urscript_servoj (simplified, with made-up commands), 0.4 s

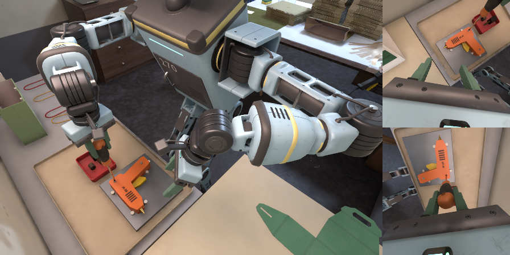R joints 119 -7 -85 67 -88 95 158, 502 101 222, 1 1 -100, 100 9 1, 32. L joints 117 85 -91 132 -91 61 4, 425 304 206, 36 -34 -87, -70 -72 -1, 68. Torso joints 423. Base. Camera 606 555 712, -50 -49 -71, -70 71 1
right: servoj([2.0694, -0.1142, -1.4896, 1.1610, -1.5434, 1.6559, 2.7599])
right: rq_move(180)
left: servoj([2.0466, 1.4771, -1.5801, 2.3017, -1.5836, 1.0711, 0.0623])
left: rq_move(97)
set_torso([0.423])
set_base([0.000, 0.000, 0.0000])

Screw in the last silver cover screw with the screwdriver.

right: servoj([2.0803, -0.1122, -1.4779, 1.1584, -1.5354, 1.6700, 2.5011])
right: rq_move(253)
